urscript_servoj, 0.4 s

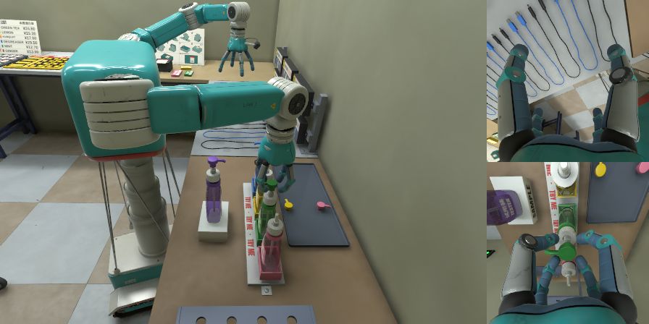R joints 101 109 -100 108 106 -84 79, 353 -523 208, 0 0 -100, 45 -89 0, 38, tips 0 -26 123, 26 0 123, 0 26 123, -26 0 123. L joints 105 49 -74 91 -70 97 -25, 463 139 293, 0 0 -100, 0 -100 0, 126, tips 0 73 123, 73 0 123, 0 -73 123, -73 0 123. Torso joints 412. Base. Camera 118 -954 602, 28 77 -57, 95 -31 5
servoj([1.7653, 1.9107, -1.7468, 1.8928, 1.8474, -1.4712, 1.3824]) # right
rq_move(178) # right
set_thumb([0.000, -0.026, 0.123]) # right
set_index([0.026, 0.000, 0.123]) # right
set_middle([0.000, 0.026, 0.123]) # right
set_ring([-0.026, 0.000, 0.123]) # right
servoj([1.8407, 0.8581, -1.2994, 1.5829, -1.2136, 1.6895, -0.4299]) # left
rq_move(0) # left
set_thumb([0.000, 0.073, 0.123]) # left
set_index([0.073, 0.000, 0.123]) # left
set_middle([0.000, -0.073, 0.123]) # left
set_ring([-0.073, 0.000, 0.123]) # left
set_torso([0.412])
set_base([0.000, 0.000, 0.0000])

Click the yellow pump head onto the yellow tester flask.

servoj([1.8004, 1.8620, -1.6928, 1.8434, 1.8788, -1.5536, 1.3960]) # right
set_index([0.026, 0.000, 0.122]) # right
set_middle([0.000, 0.027, 0.122]) # right
servoj([1.8400, 0.8570, -1.3000, 1.5804, -1.2142, 1.6894, -0.4318]) # left
set_base([0.000, 0.000, -0.0004])
